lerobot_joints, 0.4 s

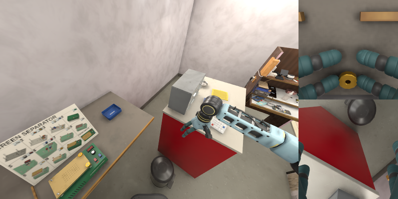R joints 47 61 -56 115 70 -94 -42, 418 -256 255, 0 0 -100, 0 100 0, 112, tips 19 -66 131, 19 66 131, -19 66 131, -19 -66 131. L joints -26 32 66 41 41 -67 -32, 2 671 -6, 2 -1 -100, -61 -79 0, 15, tips 19 16 108, 19 -15 107, -19 -18 109, -19 18 109. Torso joints 920. Base. Head 0 43. Camera 134 1 776, 73 0 -68, 0 -100 0
{"right_j1.pos": 46.8, "right_j2.pos": 60.9, "right_j3.pos": -55.8, "right_j4.pos": 115.5, "right_j5.pos": 70.2, "right_j6.pos": -93.8, "right_j7.pos": -42.3, "right_grip.pos": 100, "right_thumb_x.pos": 18.6, "right_thumb_y.pos": -65.9, "right_thumb_z.pos": 131.1, "right_index_x.pos": 18.6, "right_index_y.pos": 65.8, "right_index_z.pos": 131.2, "right_middle_x.pos": -18.6, "right_middle_y.pos": 65.8, "right_middle_z.pos": 131.2, "right_ring_x.pos": -18.6, "right_ring_y.pos": -65.8, "right_ring_z.pos": 131.2, "left_j1.pos": -25.7, "left_j2.pos": 32.2, "left_j3.pos": 66.0, "left_j4.pos": 40.8, "left_j5.pos": 41.5, "left_j6.pos": -66.6, "left_j7.pos": -31.7, "left_grip.pos": 13, "left_thumb_x.pos": 18.6, "left_thumb_y.pos": 16.1, "left_thumb_z.pos": 107.6, "left_index_x.pos": 18.6, "left_index_y.pos": -14.8, "left_index_z.pos": 107.3, "left_middle_x.pos": -18.6, "left_middle_y.pos": -18.3, "left_middle_z.pos": 108.9, "left_ring_x.pos": -18.6, "left_ring_y.pos": 18.1, "left_ring_z.pos": 108.9, "t1.pos": 920.5, "forward.pos": 0.0, "left.pos": 0.0, "turn_left.pos": 0.0, "pan.pos": 0.0, "tilt.pos": 43.0}

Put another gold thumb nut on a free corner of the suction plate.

{"right_j1.pos": 46.8, "right_j2.pos": 60.9, "right_j3.pos": -55.8, "right_j4.pos": 115.5, "right_j5.pos": 70.2, "right_j6.pos": -93.8, "right_j7.pos": -42.4, "right_grip.pos": 100, "right_thumb_x.pos": 18.6, "right_thumb_y.pos": -65.8, "right_thumb_z.pos": 131.2, "right_index_x.pos": 18.6, "right_index_y.pos": 65.7, "right_index_z.pos": 131.2, "right_middle_x.pos": -18.6, "right_middle_y.pos": 65.7, "right_middle_z.pos": 131.2, "right_ring_x.pos": -18.6, "right_ring_y.pos": -65.7, "right_ring_z.pos": 131.2, "left_j1.pos": -27.9, "left_j2.pos": 30.4, "left_j3.pos": 66.9, "left_j4.pos": 46.8, "left_j5.pos": 41.6, "left_j6.pos": -69.6, "left_j7.pos": -29.6, "left_grip.pos": 14, "left_thumb_x.pos": 18.6, "left_thumb_y.pos": 16.7, "left_thumb_z.pos": 108.0, "left_index_x.pos": 18.6, "left_index_y.pos": -14.9, "left_index_z.pos": 107.2, "left_middle_x.pos": -18.6, "left_middle_y.pos": -14.9, "left_middle_z.pos": 107.0, "left_ring_x.pos": -18.6, "left_ring_y.pos": 14.3, "left_ring_z.pos": 106.9, "t1.pos": 920.5, "forward.pos": 0.0, "left.pos": 0.0, "turn_left.pos": 0.0, "pan.pos": 0.0, "tilt.pos": 43.0}
